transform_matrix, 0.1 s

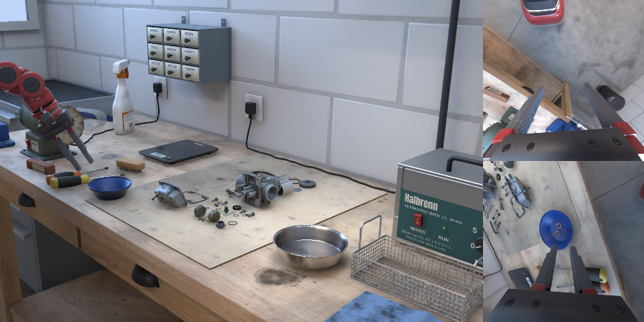R 544 -360 94, 13 -47 -87, -22 85 -49, 25. L 655 170 217, 0 0 -100, 0 100 0, 80. Camera -819 -814 526, 95 3 -30, 3 -100 0
right matrix: -0.966 -0.220 0.134 0.544 -0.257 0.846 -0.467 -0.360 -0.011 -0.486 -0.874 0.094; gripper: 0.025
left matrix: -1.000 -0.001 -0.002 0.655 -0.001 1.000 0.000 0.170 0.002 0.000 -1.000 0.217; gripper: 0.080

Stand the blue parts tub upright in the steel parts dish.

right matrix: -0.967 -0.220 0.125 0.526 -0.253 0.845 -0.471 -0.350 -0.002 -0.487 -0.873 0.077
left matrix: -1.000 0.000 -0.001 0.655 0.000 1.000 0.001 0.170 0.001 0.001 -1.000 0.217
